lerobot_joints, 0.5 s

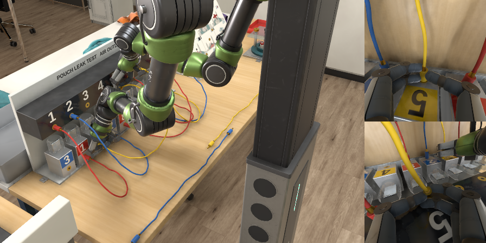R joints -12 11 96 -22 -98 -75, 581 -119 200, 28 35 -90, -1 93 36, 0, tips 0 -6 127, 12 16 134, -12 -3 123. L joints -28 17 59 -36 -80 -52, 558 39 29, 26 -15 -95, 7 99 -14, 4, tips 0 8 125, 12 -12 131, -12 -14 132. Torso joints 827. Base. Camera -337 838 971, 45 -68 -58, -85 -53 -2
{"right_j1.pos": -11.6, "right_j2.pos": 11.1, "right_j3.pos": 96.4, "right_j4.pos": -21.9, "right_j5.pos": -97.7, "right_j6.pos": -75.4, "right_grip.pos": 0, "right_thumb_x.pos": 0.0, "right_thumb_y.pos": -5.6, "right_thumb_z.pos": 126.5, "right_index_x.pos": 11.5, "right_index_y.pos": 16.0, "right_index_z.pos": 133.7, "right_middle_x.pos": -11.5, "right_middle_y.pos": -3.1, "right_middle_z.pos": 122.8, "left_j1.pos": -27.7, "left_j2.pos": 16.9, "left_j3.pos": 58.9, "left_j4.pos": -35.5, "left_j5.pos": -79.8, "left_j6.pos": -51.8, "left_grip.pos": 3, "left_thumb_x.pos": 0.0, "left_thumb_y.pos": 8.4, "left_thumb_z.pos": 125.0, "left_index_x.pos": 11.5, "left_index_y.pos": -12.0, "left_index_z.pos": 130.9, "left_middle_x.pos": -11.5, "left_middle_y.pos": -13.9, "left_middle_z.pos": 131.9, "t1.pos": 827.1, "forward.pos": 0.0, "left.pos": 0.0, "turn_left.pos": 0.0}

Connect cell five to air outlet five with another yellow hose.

{"right_j1.pos": -10.7, "right_j2.pos": 13.8, "right_j3.pos": 92.1, "right_j4.pos": -21.2, "right_j5.pos": -96.5, "right_j6.pos": -75.5, "right_grip.pos": 0, "right_thumb_x.pos": 0.0, "right_thumb_y.pos": 14.9, "right_thumb_z.pos": 107.5, "right_index_x.pos": 11.5, "right_index_y.pos": -13.0, "right_index_z.pos": 114.6, "right_middle_x.pos": -11.5, "right_middle_y.pos": -11.0, "right_middle_z.pos": 118.9, "left_j1.pos": -26.7, "left_j2.pos": 22.0, "left_j3.pos": 49.9, "left_j4.pos": -36.0, "left_j5.pos": -76.1, "left_j6.pos": -50.0, "left_grip.pos": 0, "left_thumb_x.pos": 0.0, "left_thumb_y.pos": -10.6, "left_thumb_z.pos": 109.8, "left_index_x.pos": 11.5, "left_index_y.pos": 9.6, "left_index_z.pos": 116.4, "left_middle_x.pos": -11.5, "left_middle_y.pos": 8.6, "left_middle_z.pos": 116.8, "t1.pos": 826.9, "forward.pos": -1.1, "left.pos": 0.1, "turn_left.pos": 0.0}
